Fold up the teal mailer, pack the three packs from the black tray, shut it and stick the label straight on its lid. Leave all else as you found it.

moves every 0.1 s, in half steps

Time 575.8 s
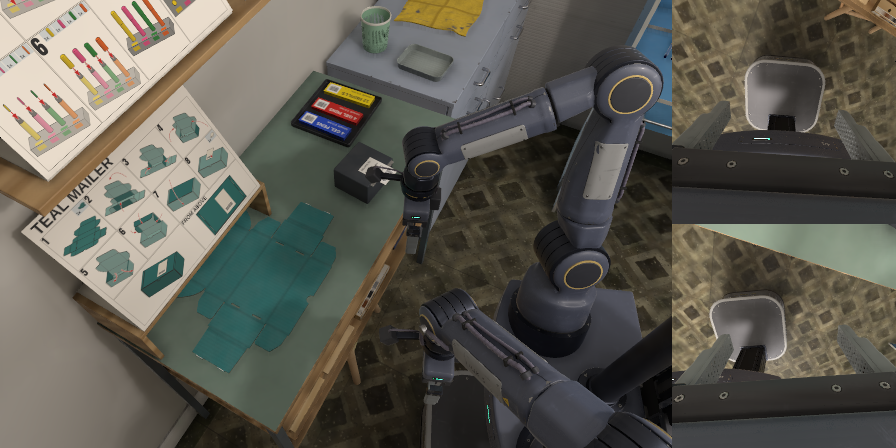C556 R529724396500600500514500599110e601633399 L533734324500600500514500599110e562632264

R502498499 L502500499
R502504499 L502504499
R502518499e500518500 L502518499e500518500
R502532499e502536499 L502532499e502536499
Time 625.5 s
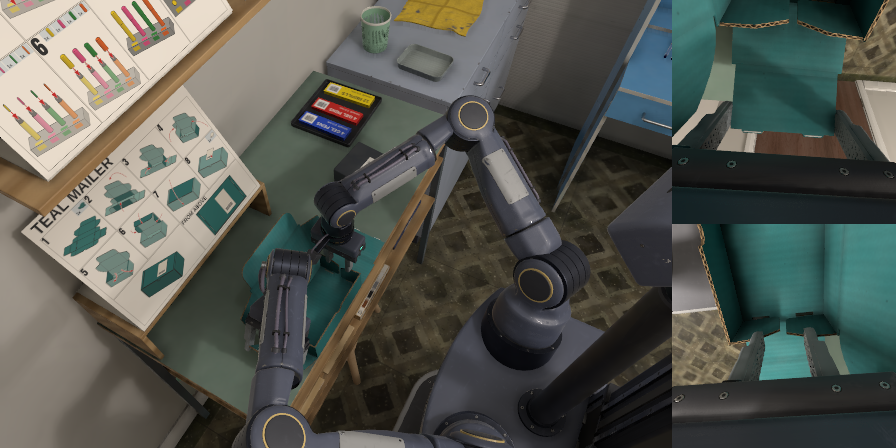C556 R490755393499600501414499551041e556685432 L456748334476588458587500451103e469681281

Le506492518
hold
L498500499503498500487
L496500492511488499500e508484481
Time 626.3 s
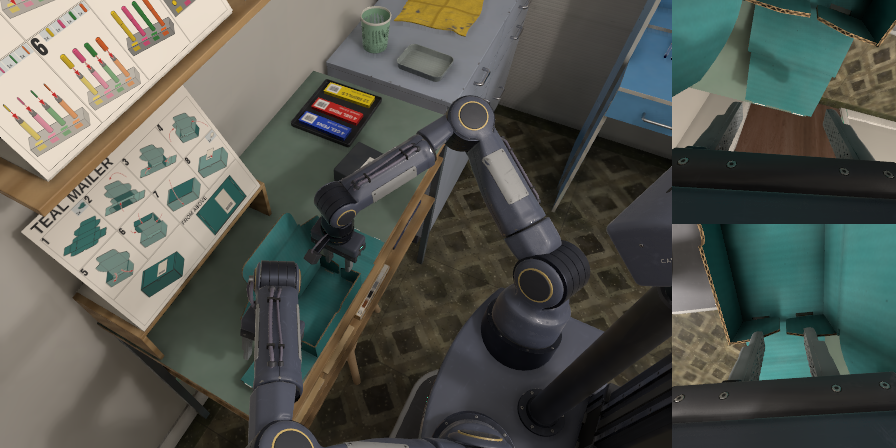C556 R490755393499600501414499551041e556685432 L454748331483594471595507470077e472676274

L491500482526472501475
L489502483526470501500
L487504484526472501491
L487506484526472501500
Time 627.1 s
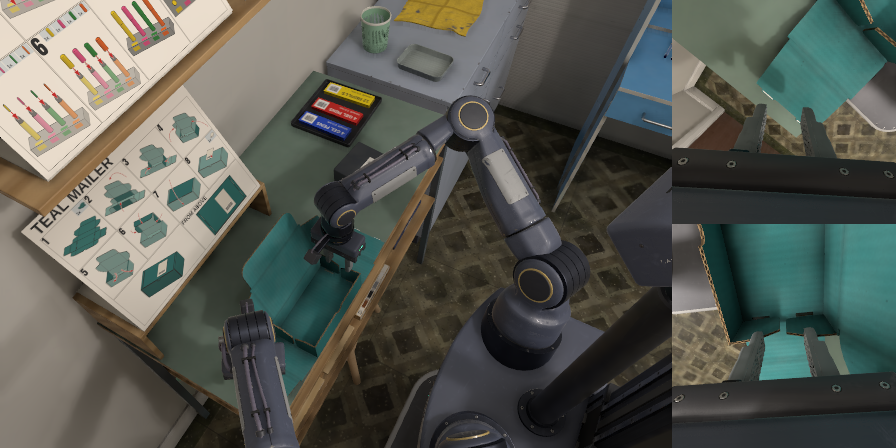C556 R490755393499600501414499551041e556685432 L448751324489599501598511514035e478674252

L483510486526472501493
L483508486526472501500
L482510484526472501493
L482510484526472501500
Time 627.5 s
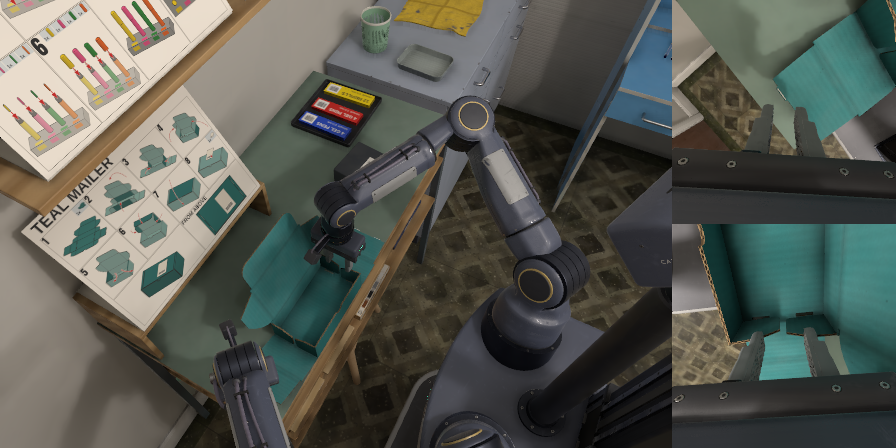C556 R490755393499600501414499551041e556685432 L444753321487598517593507536021e482675243

L483510486526472501495
L483510489526472501500
L485512493526472501497e515512463
L487514494526472501500
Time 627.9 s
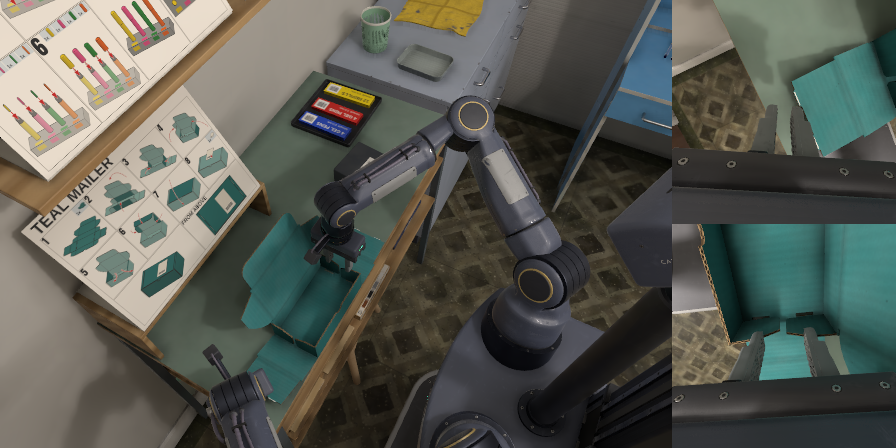C556 R490755393499600501414499551041e556685432 L441755319481593532584498555013e485676236

L490516497527470499500
L493518499526472501500
L493520502526472501500
L495520503526472501500
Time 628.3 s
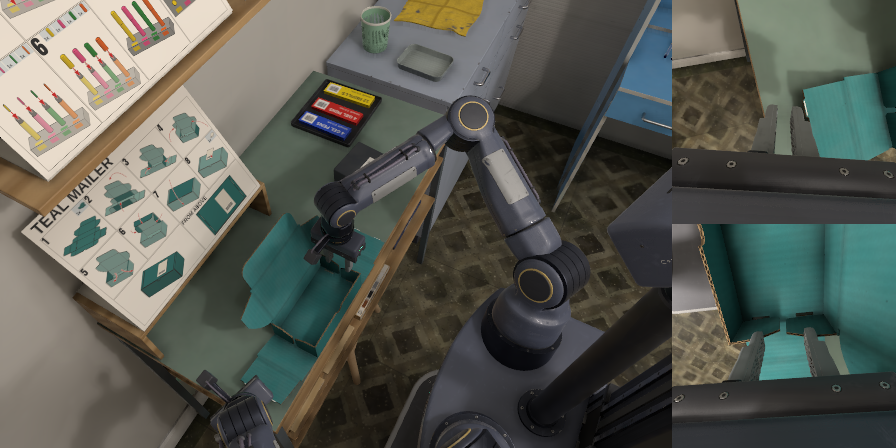C556 R490755393499600501414499551041e556685432 L438759319474586544571486569013e488677231

L496520505526472501500
L495520503524470502500e505490504
L495520503524472502500
L496520505523474501500e498488514
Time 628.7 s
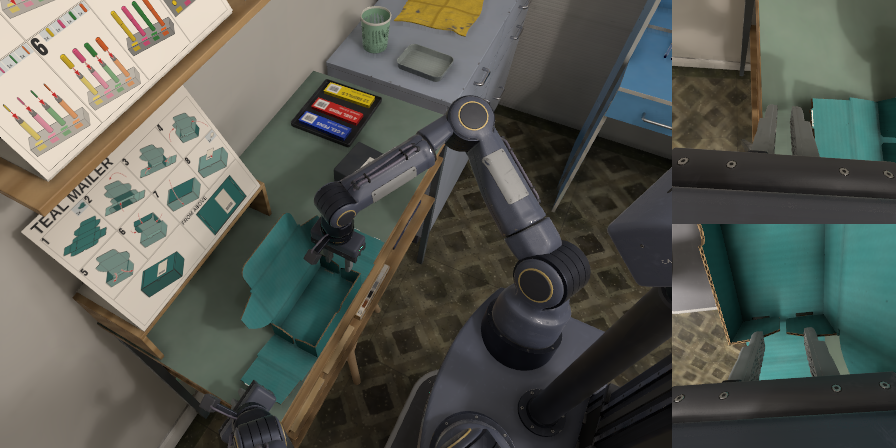C556 R490755393499600501414499551041e556685432 L437764320463577552556474579013e489675231

L499518504521476500500e494516495
L499512504517482499500e493530481
L499504502508490499500e496522486
hold
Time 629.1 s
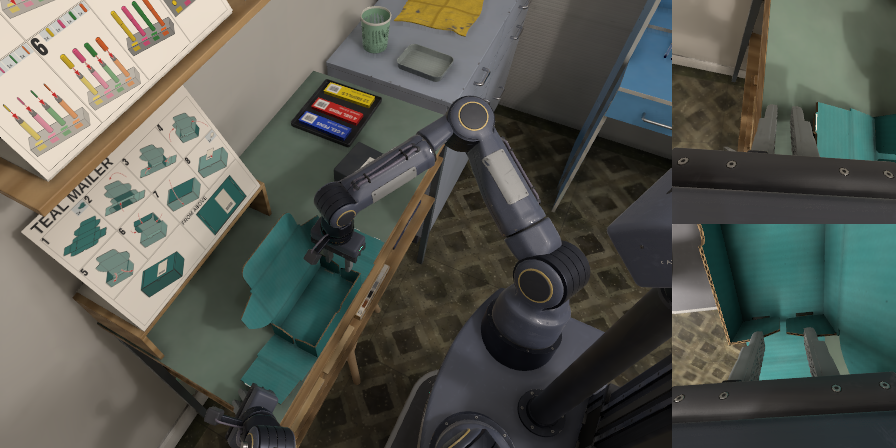C556 R490755393499600501414499551041e556685432 L437766320458572555547465581013e488679230

hold
L502500504502500501500
L509498521506500502500
L517490538510498503509
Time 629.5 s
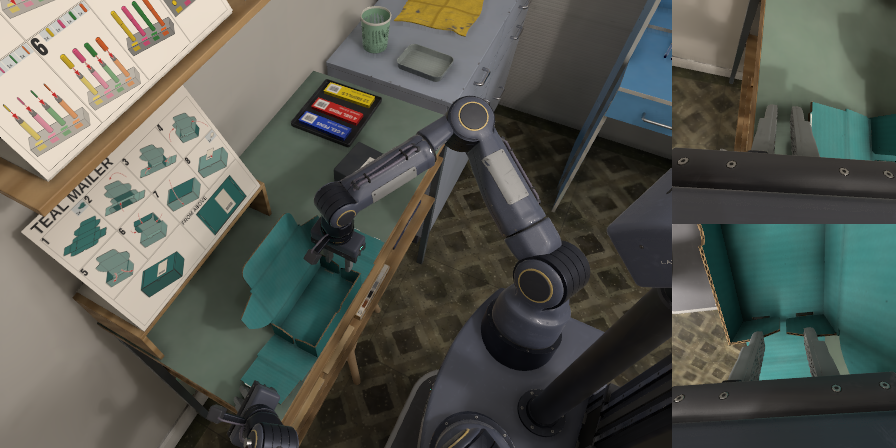C556 R490755393499600501414499551041e556685432 L438766323458570557547464580013e487682228

L521470544509498502500
L523450543507500501526
L532436556504502498500
L536436559505502497529e507446538
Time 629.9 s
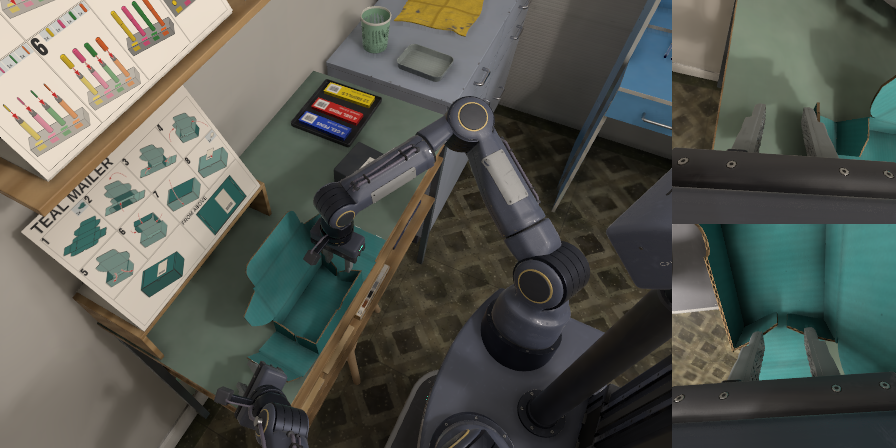C556 R489756392500600501414499551041e556685432 L442755331457568559546460579044e487681229

L533442557e503456537
L535456558504502498511
L538474566
L541490569
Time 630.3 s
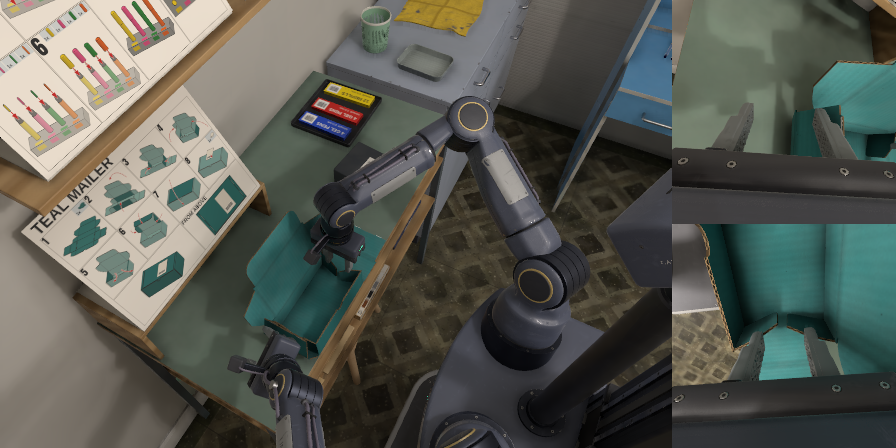C556 R489756392500600500414499551041e556685432 L449747343458567561546458578062e486675236

L538508566
L533524560500500500496
L530536551
L526540540497500500495
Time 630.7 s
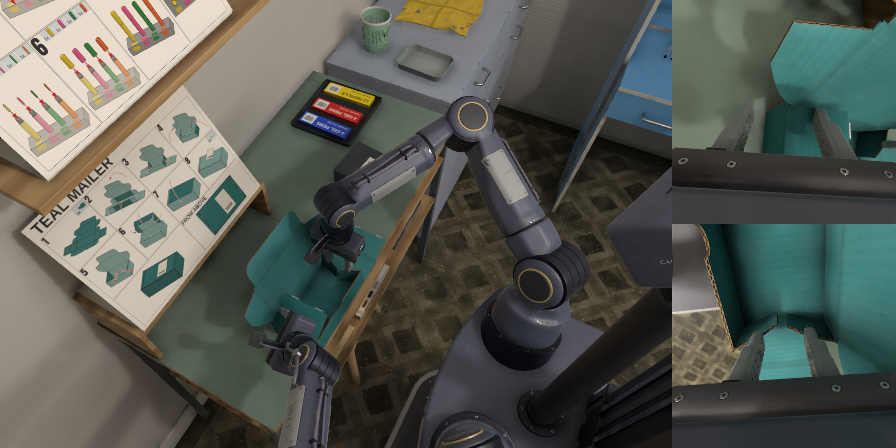C556 R489756392500600500414500551041e556685432 L456753355457567561545458578057e475684245

L518530525490502502500
L509518511483502504500
L504512501478502508500
L504516498475502508493
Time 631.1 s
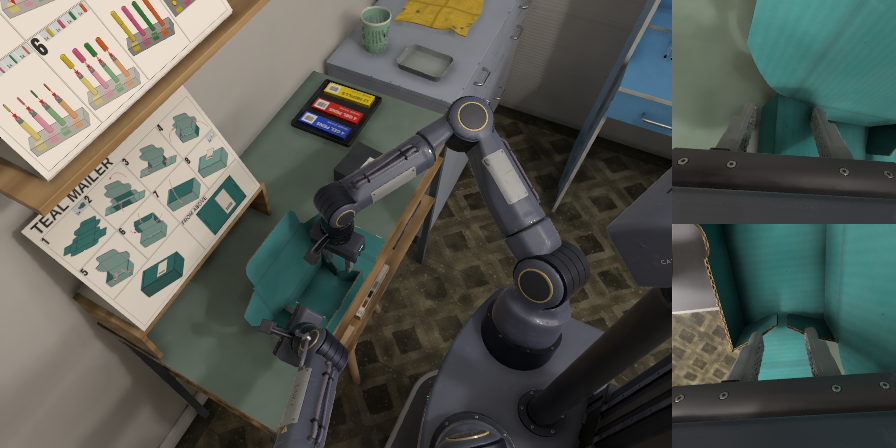C556 R490756392500600500414500551043e556685432 L458756357456571554548468582051e471685254

L504526495469504505500
L504538493465504504491
L504546493464502506500
L502548491465500507476
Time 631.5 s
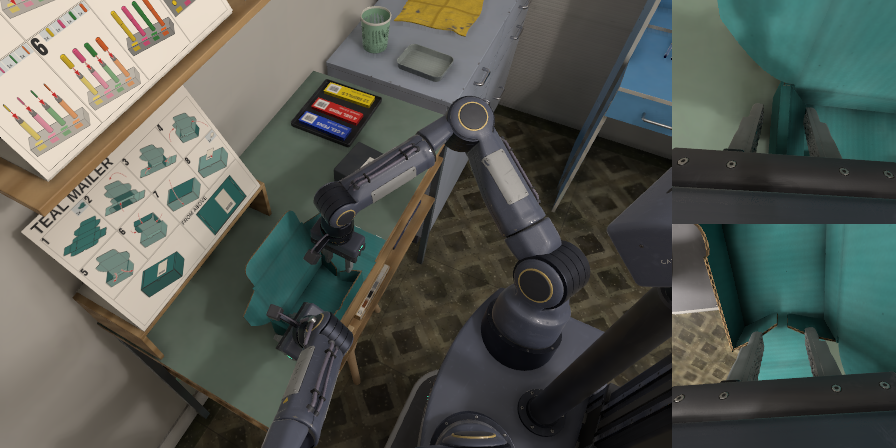C556 R490756392500600500414499551043e556685432 L459764356453580537551490586035e470683265

L499532489474500506500
L494512485483500504472
L493500486
L493496489
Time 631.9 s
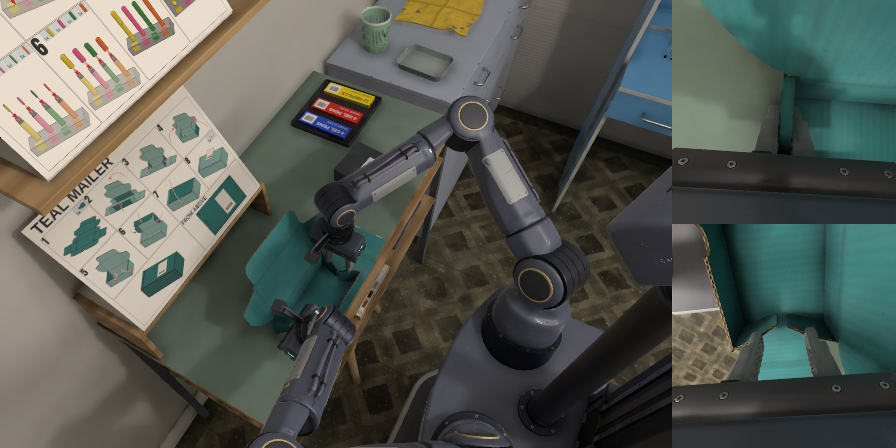C556 R490756392499600500414499551043e556685432 L458767355451582529551500586009e469682271

hold
L495494490
hold
hold
hold
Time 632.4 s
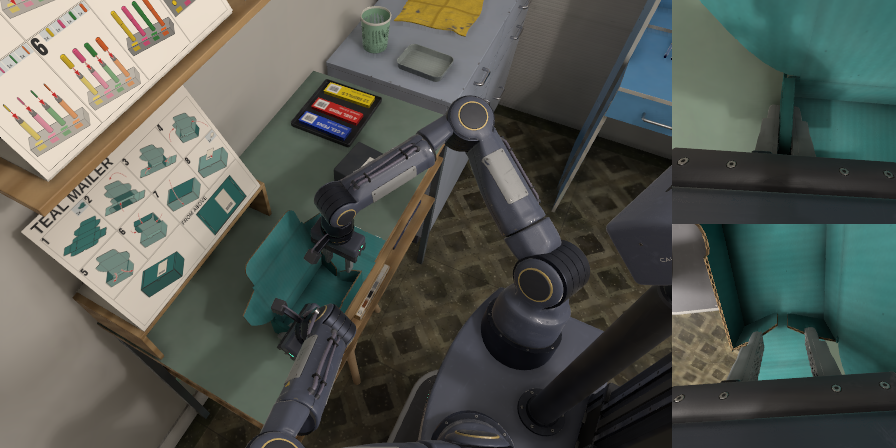C556 R490756392499600500414499551043e556685432 L458767355450582529551500586009e469682271

L492498501507500511504
L489500509511502517500
L488504511512502520500
L491512508510500516504
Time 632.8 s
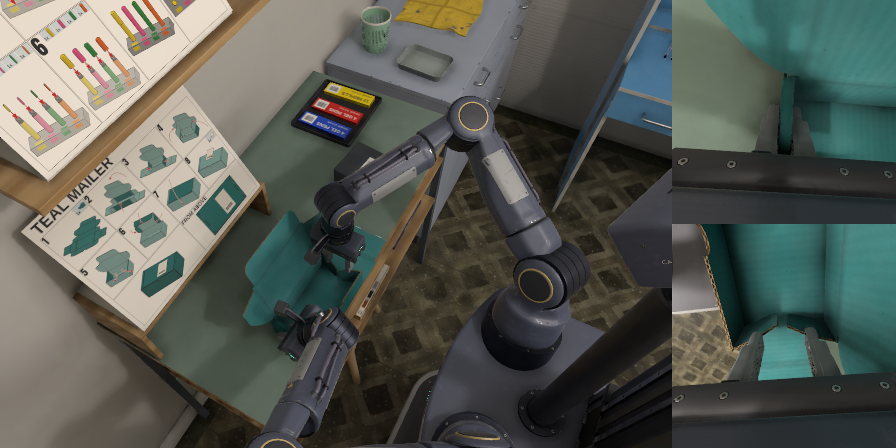C556 R489756392499600501414499551043e556685432 L457767355446578532551500586009e468683271

L492518506507500514500
L492522506507500514511
L492524506507500514500
L492522504505500512509
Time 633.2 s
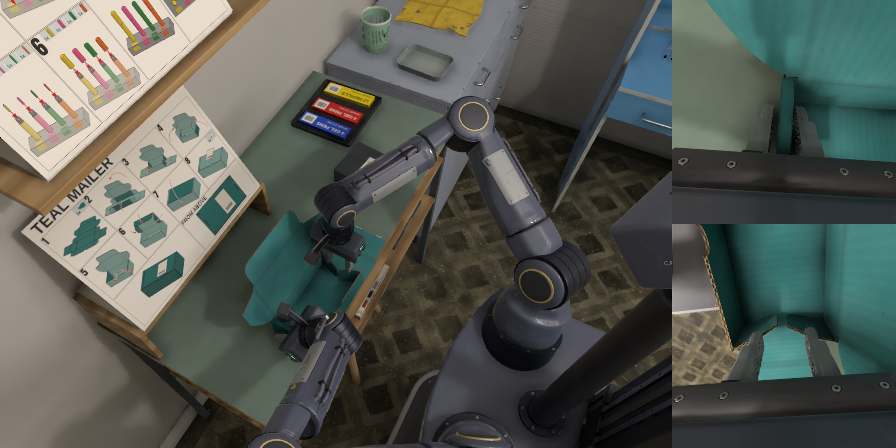C556 R489756392499600501414499551043e556685432 L457766356444575534552500586020e468684272

L489524501496500517500
L487524497486498525500
L487524497481498529500
L487524497481498529500
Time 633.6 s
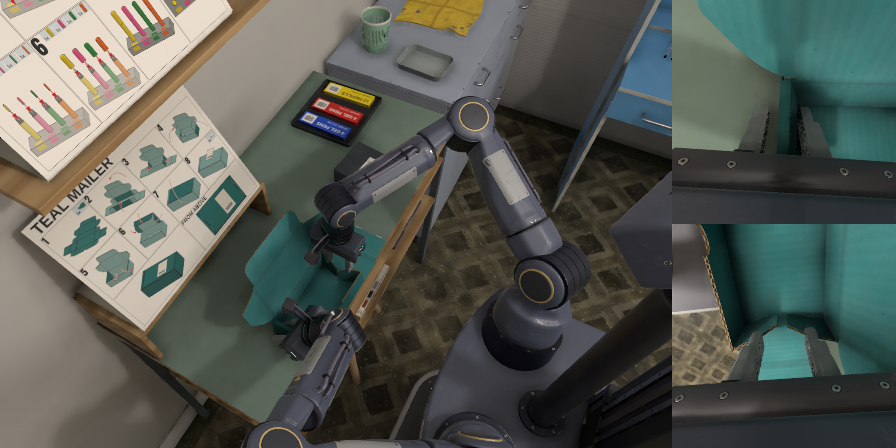C556 R489756392499600501414499551043e556685432 L456766355438573529553511584030e468683276

L490526499489498522500
hold
hold
L496524502504492498495
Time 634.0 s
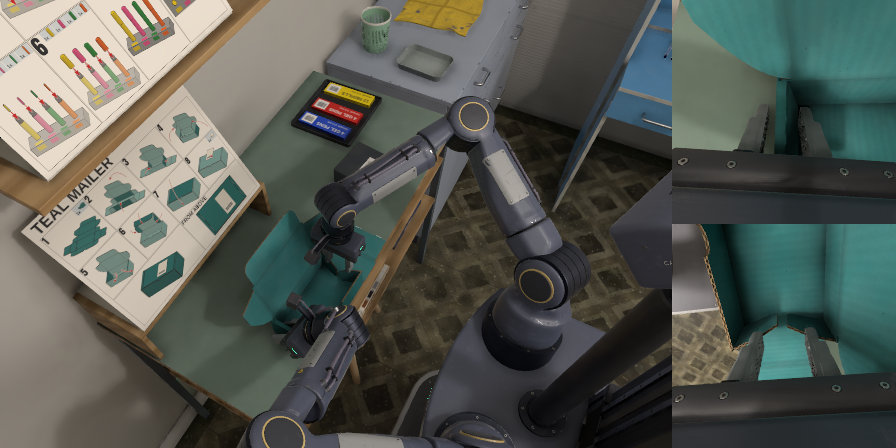C556 R489756392499600501414499551043e556685432 L456765355436572526554518582030e469682278

L502520504509490484492e489520485
L506514505512490476500
L506506508514492475488
L502500507510496485500
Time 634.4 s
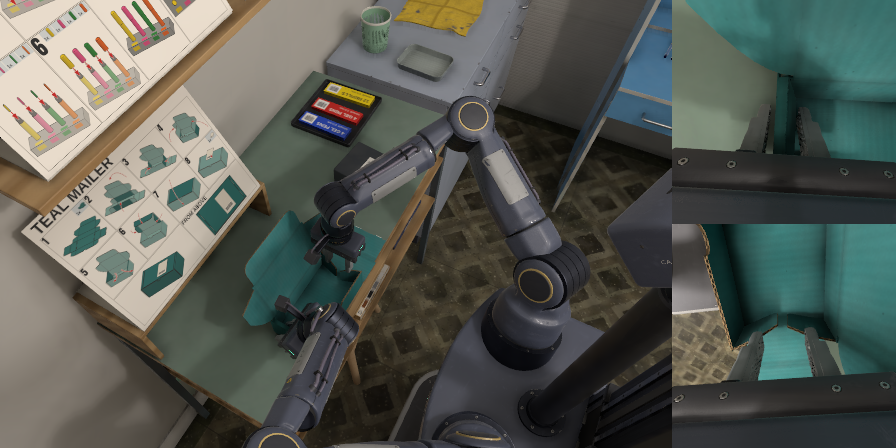C556 R489756392499600500414499551043e556685432 L458767356450582528552503585020e468683273

L500498503
hold
L500498500502500501491
L498496499500500500491
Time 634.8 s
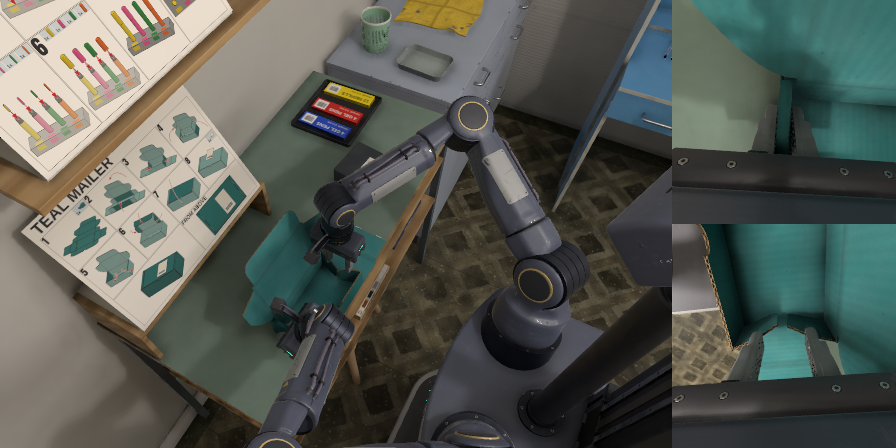C556 R489756392500600500414499551043e556685432 L457767355451582529551500586009e468683271

L503494503500500500495
L502494501500500500495
L502494501502502501495
hold
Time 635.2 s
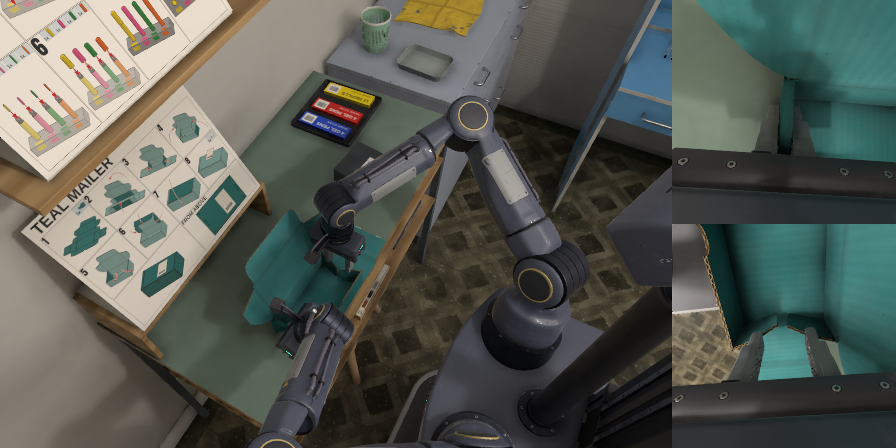C556 R490756393500600501414499551042e556685432 L457767356451582529551501586009e469683271

L503496503
L503496503
L503496503503502500500
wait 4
L496500505508502509504
L490502505513502519500
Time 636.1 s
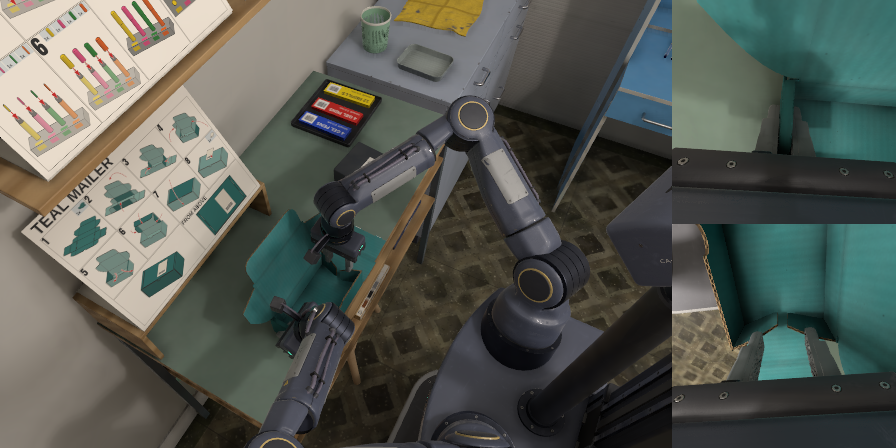C556 R490756393500600501414499551042e556685432 L457767356450582529551501586009e469683272

L490506505514502520500
L493510505511500518504
L493516505510502516500
L493520505
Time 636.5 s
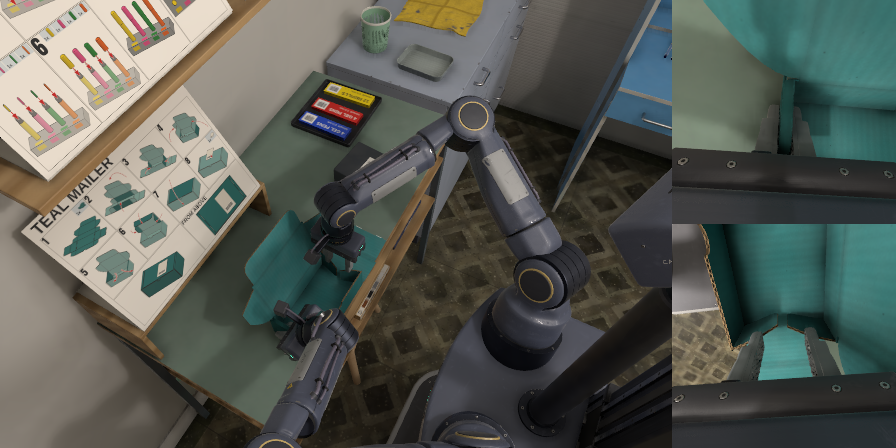C556 R490756393499600501414499551042e556685432 L457767356446577533552500586009e468684272

L495522503
hold
L495522503507502511500
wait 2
L495526503505502512508
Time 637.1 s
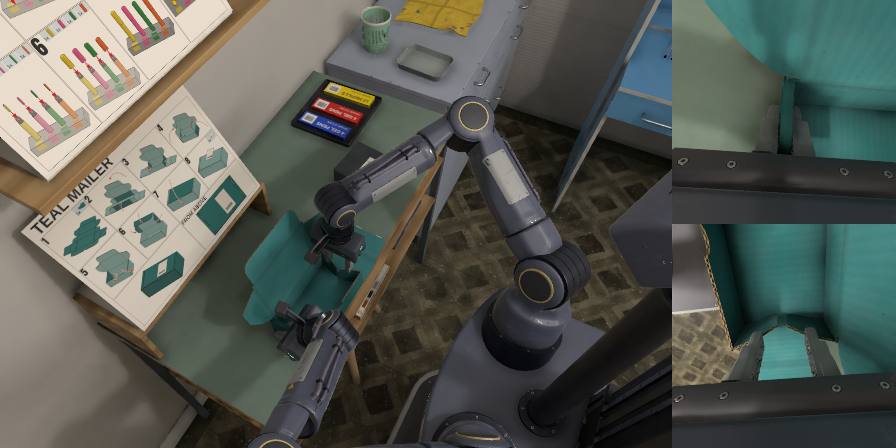C556 R490756393499600501414499551042e556685432 L457767356445576533552500586009e468684272

L495530503507502514500
L495532503
L495532503
L495532503507500511500
hold
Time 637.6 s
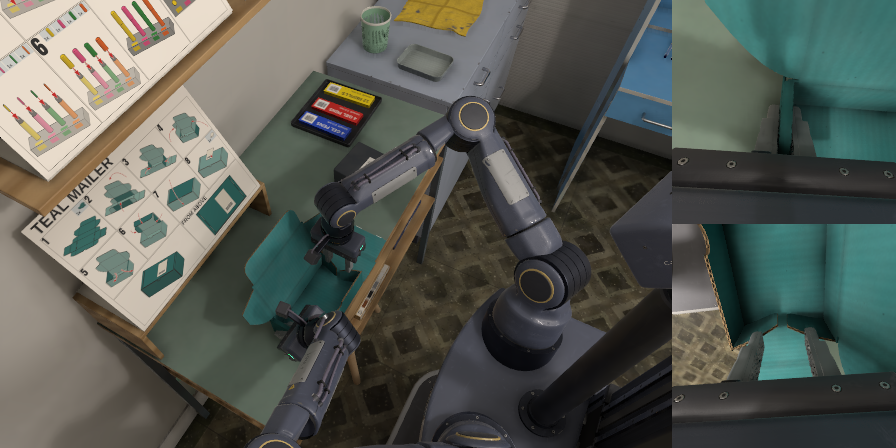C556 R490756393499600501414499551042e556685432 L456766356444575534552500585009e468685272

hold
L497526500500500503510
R504522501500500497505 L501520498497500495513
L503510497492500494500
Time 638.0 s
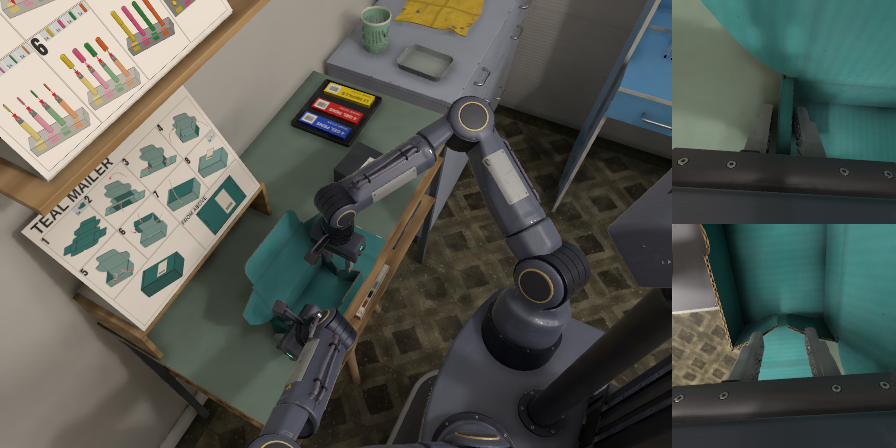C556 R490756393499600501414499551042e556685432 L457767356449580533553499585022e468684271

L504500498492498494496
R506520502498500499500 L503498500495498496500
R506522502 L500498500499498502477
L498498496
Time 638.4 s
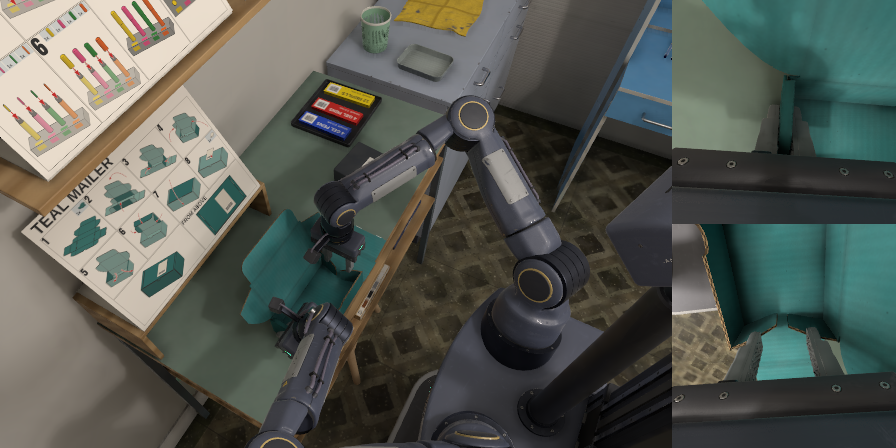C556 R489755393499600501414499551046e556685432 L457767356451582529552500586009e469682272

L500494500
hold
L501494498
hold
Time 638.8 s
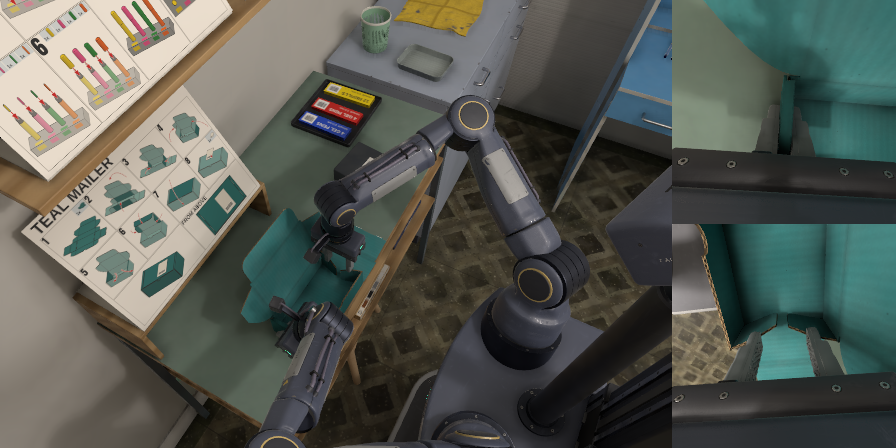C556 R490755393499600500414499551046e556685432 L457766356451582529552501586009e469682272

hold
hold
L496498502509502511506
L493500505513502519500
L493506505514500520500
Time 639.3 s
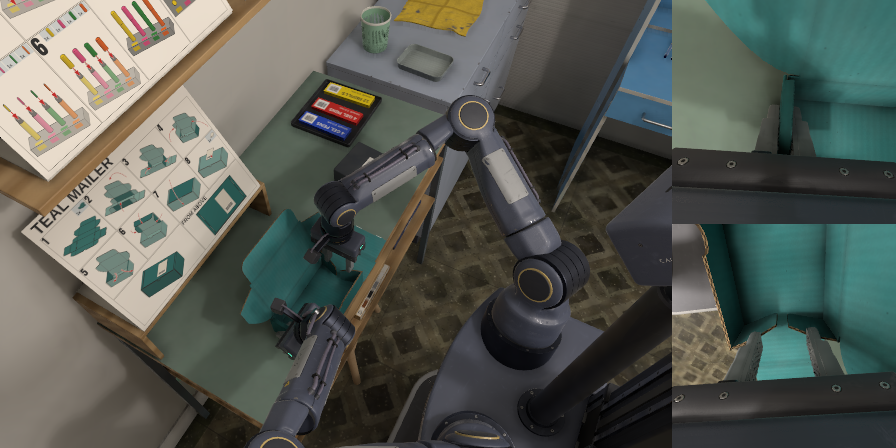C556 R489755393499600501414499551046e556685432 L457767356448580531552500585009e469682272

L495510503510500516500
L495518503507500514500
L495524503508500512500
L496528502507500511500
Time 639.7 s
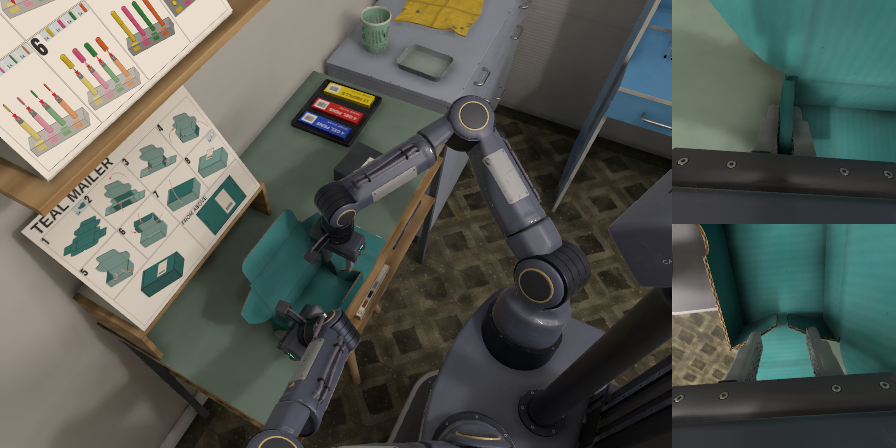C556 R489755393499600501414499551046e556685432 L456767356444576534552500586010e468684272

L496530502507500511500
hold
hold
hold
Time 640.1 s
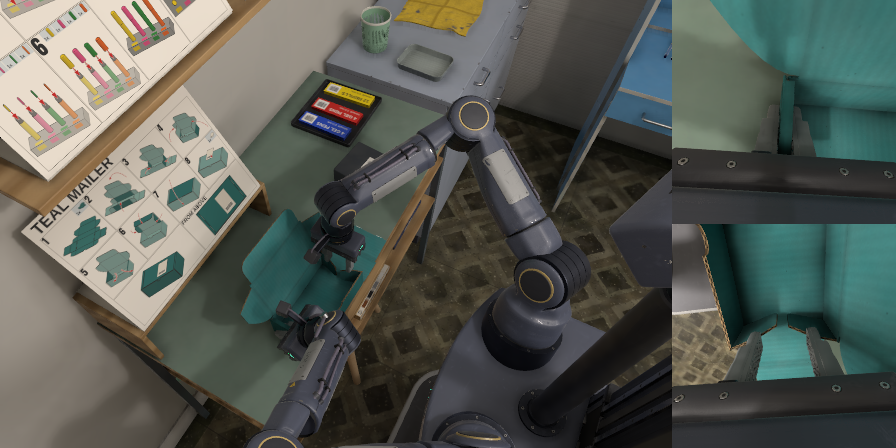C556 R489755393499600501414499551046e556685432 L456767356444575534552500586009e468684272

hold
L496530502507500511511
L494528500504500511520
L493526499497500516500
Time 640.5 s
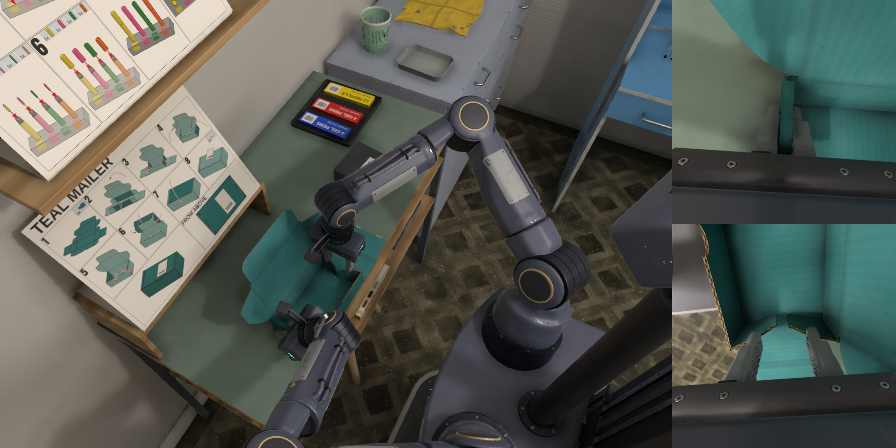C556 R489755393499600501414499551046e556685432 L456767356443575534552501585009e468684273

L491526495489500525500
L490524494483500530500
L491526495481500529500
L493526496489500522500
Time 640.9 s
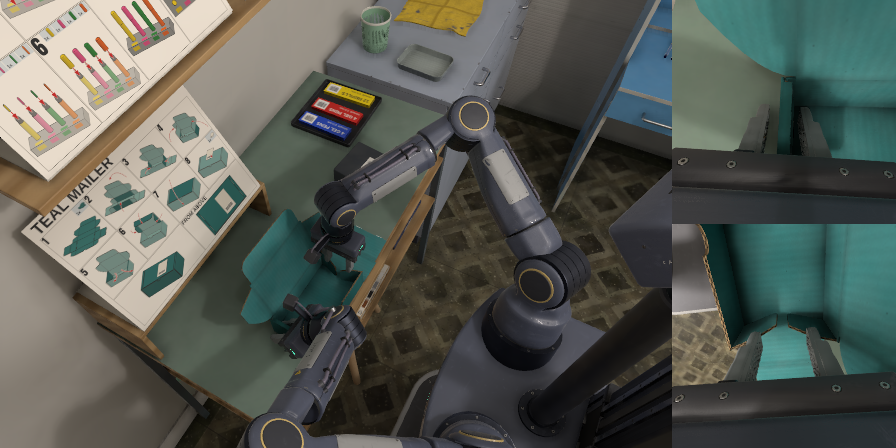C556 R489755393499600501414499551046e556685432 L455766355436572526553517583029e469682279

hold
hold
R511496512500500497504 L502524501507494498485
R518474528500502497526 L505520504514494486477
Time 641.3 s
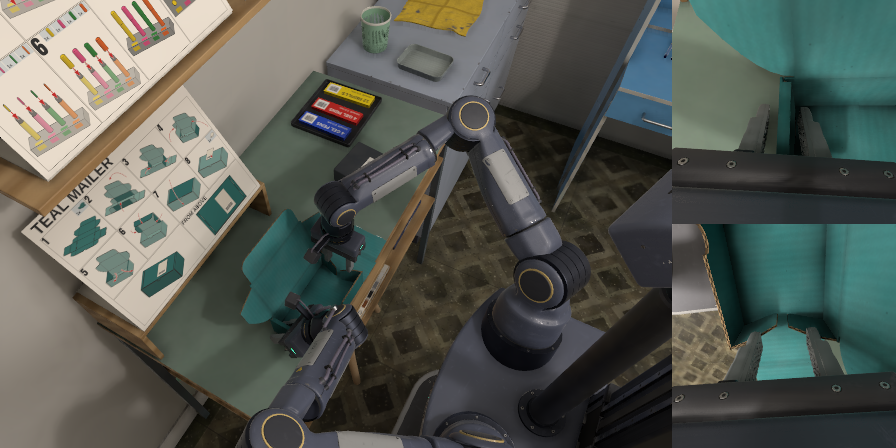C556 R490755393500600500414500551047e557685432 L455766355437573526553516583029e469682278

R528474547 L505514507522494487500
R538488561500500500540e556492524 L502510507524496494500
R543506567 L500508503516498500500
R541512569500500500528 L498508499507498504500
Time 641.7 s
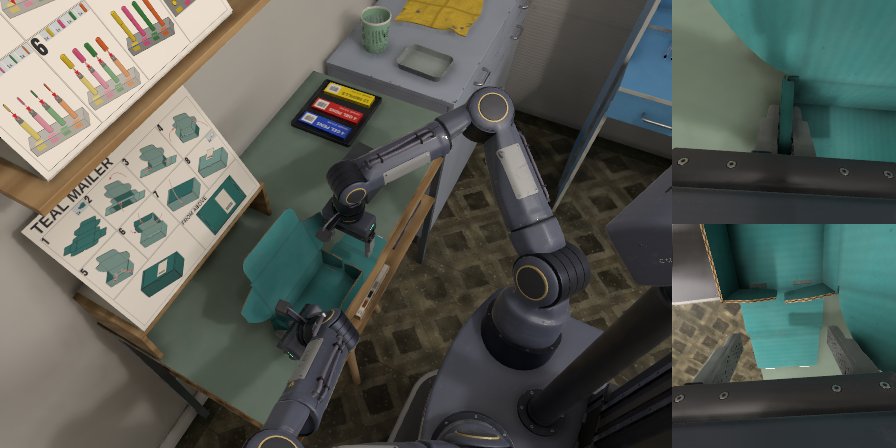C556 R497752405500600500414500552093e568683436 L457767357445576534553500585009e468683272

R539520565 L498508499
R538532561e546514520
R530550549e532526521
R521560534e519530518
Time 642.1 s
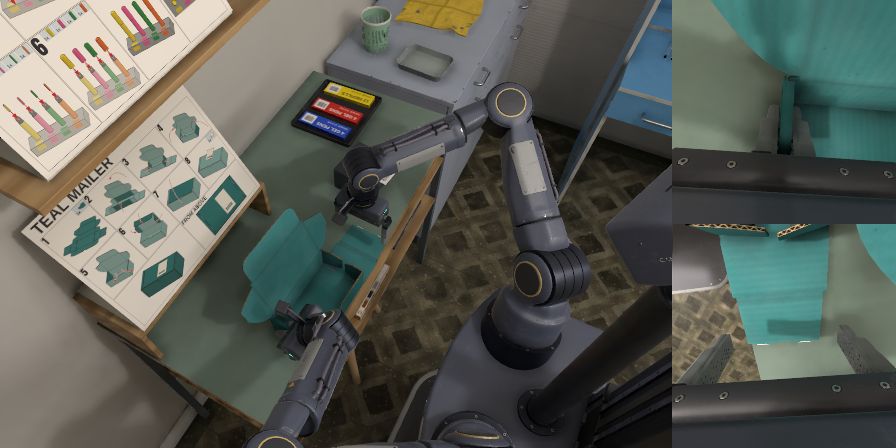C556 R504759417500600500414500552109e577685440 L457767357445576534552500585009e468683272

R513544516
hold
hold
hold
hold
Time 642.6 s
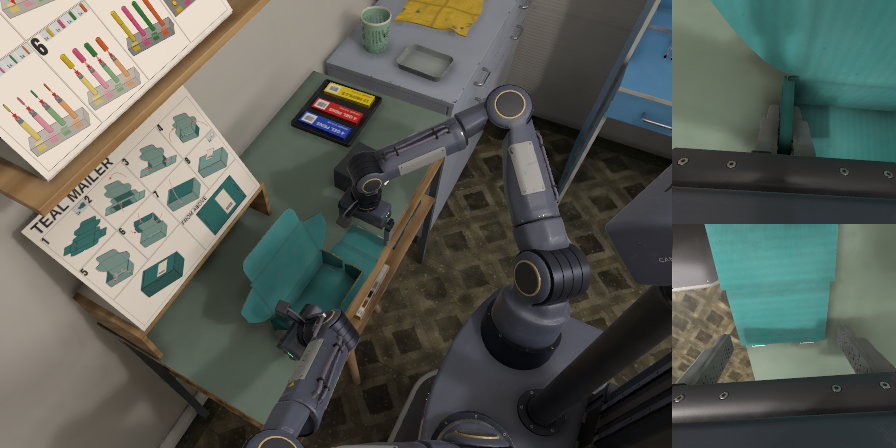C556 R506764419500600500414500552109e578687441 L457767357445576534552500585009e468683272

hold
hold
R501502498
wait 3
R503514500
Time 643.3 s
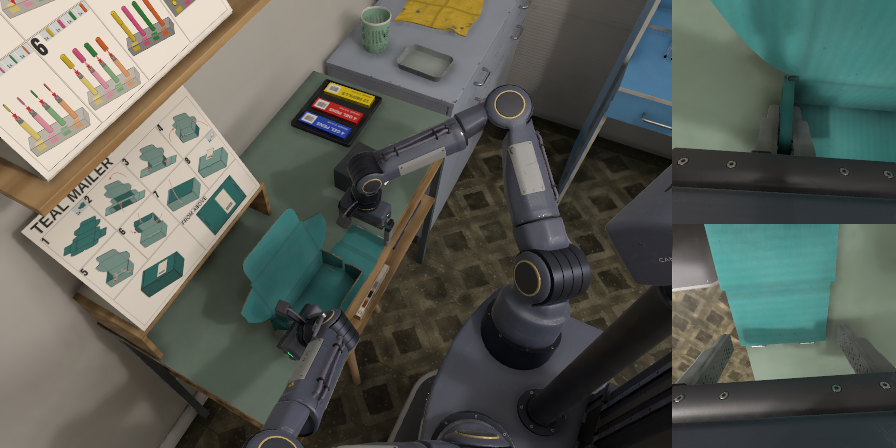C556 R506765419500600500414500552109e578687441 L457767357445576534552500585009e468683272

R506528500500502500500
R506532500
R506524500
R503514500
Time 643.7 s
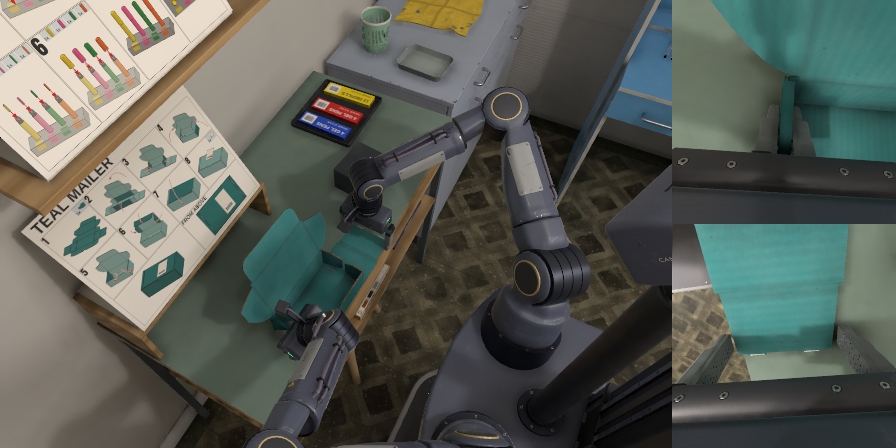C556 R507770419500600500415500553109e578689442 L457767357445576534552500585009e468683272

hold
R503504500500500500485
L498510499
hold
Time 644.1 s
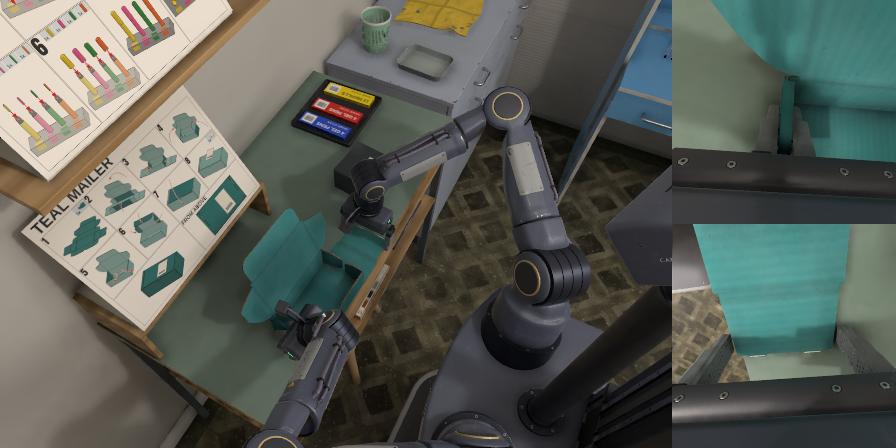C556 R506770420499600501415499552103e578689442 L456767357445576534552500585009e468683272

hold
hold
hold
R503498497501502496500
R503488497504502495500
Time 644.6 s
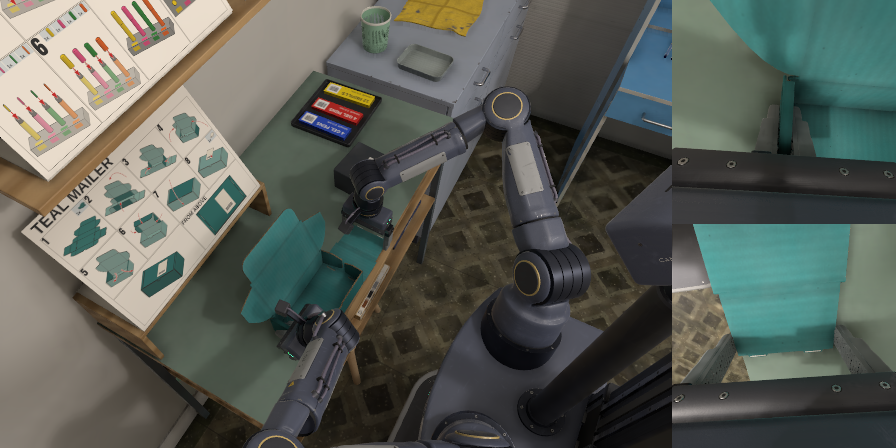C556 R507770420500600502415499553103e578689442 L456767357445576534552500585009e468683272

R501472496509500492500
R498456493516500487500e466476482
R493448486521500484500e450474473
R488442477525500482500
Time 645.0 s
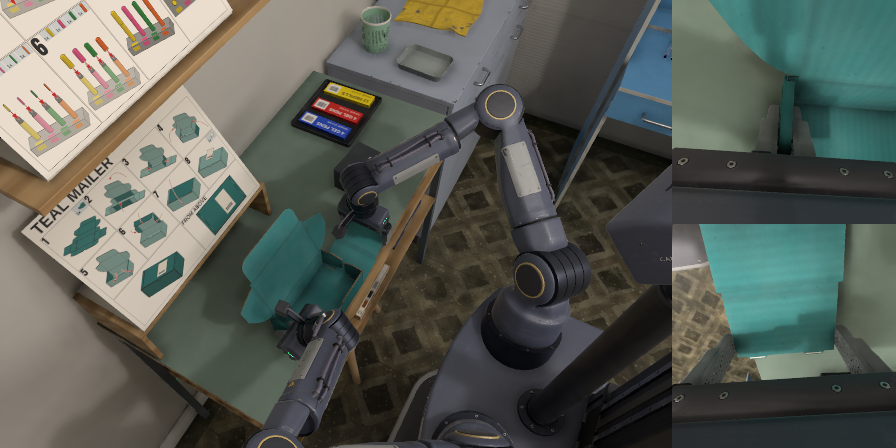C556 R506761418509598516415499553103e572684438 L456767357445576534552500585009e468683272

R485442469527502481500
R480444462528500482500
R478450461525500482500
R477458459524500484500
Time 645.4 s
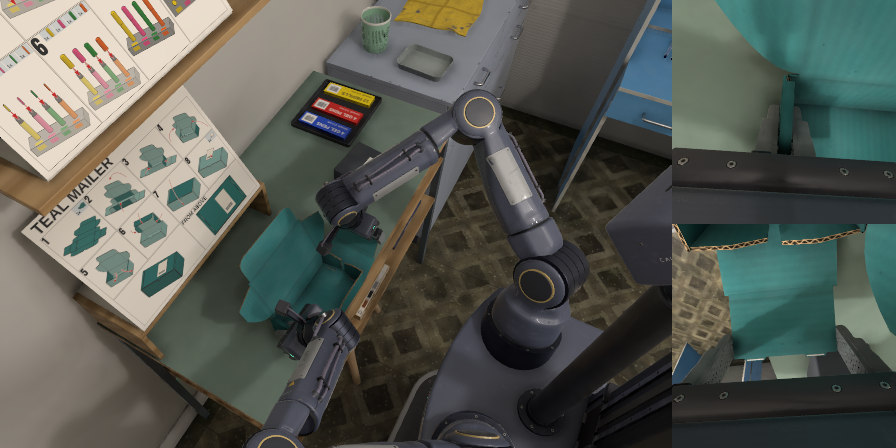C556 R502750412522591535415500553103e558677428 L456767357445576534552500585009e468683272

R482470466517500489510
R490486478508500494500
hold
hold
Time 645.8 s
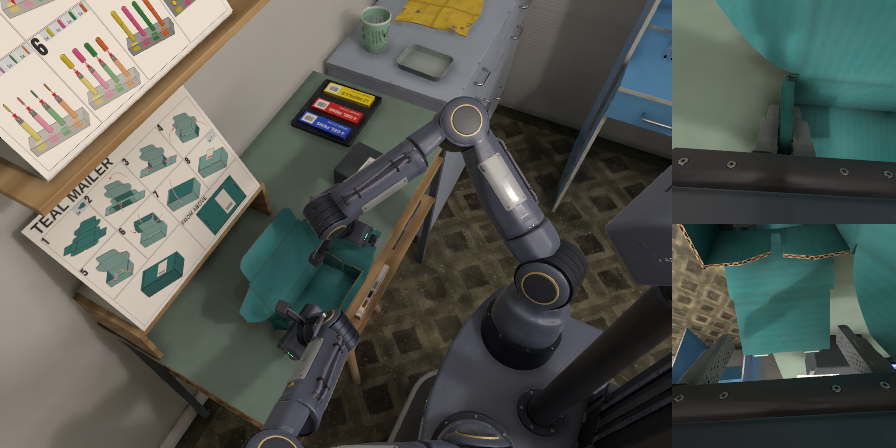C556 R500748409526587541415500553110e550676423 L456767357445576534552500585009e468683272

hold
hold
R503500503498506506487
R508500509493518515500
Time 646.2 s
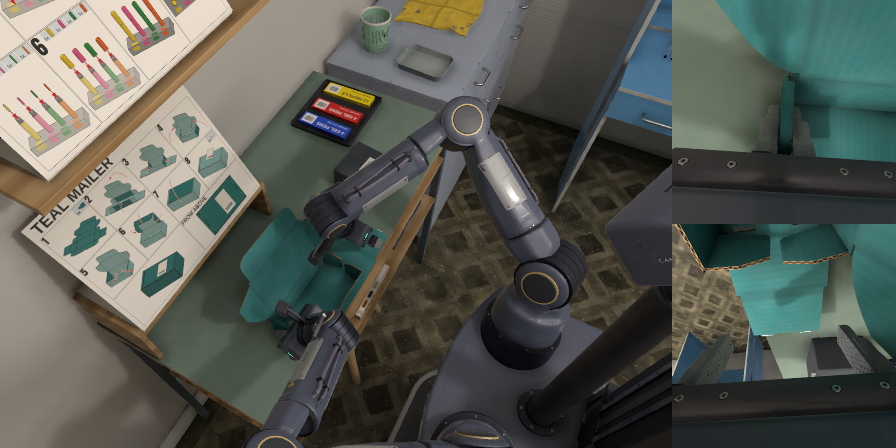C556 R500748409525588540416500554110e551677423 L456767357445576534552500585009e468683272

R513498516490526521473
R513498519489528522500
R511500518486528522461
R511502518486528522500
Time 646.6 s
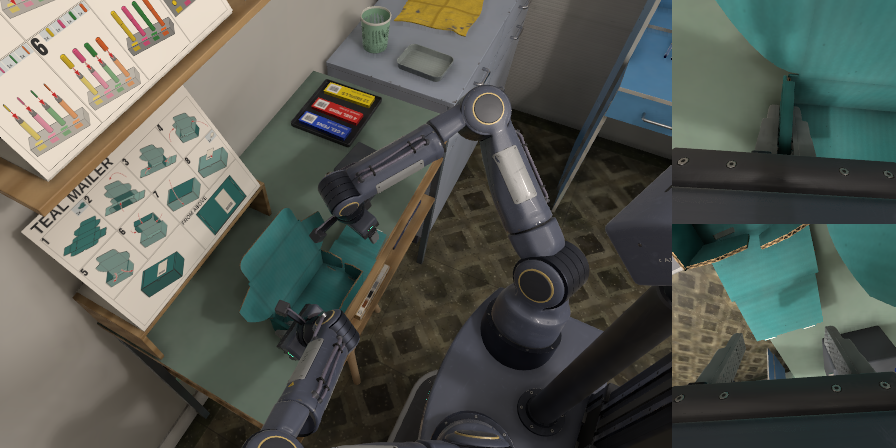C556 R503748413516595527431492572076e561674427 L456767357445576534552500585009e468683272

R511502518488528524477
R510502519489528522500
R509504521488528521491
R507506519486528522500
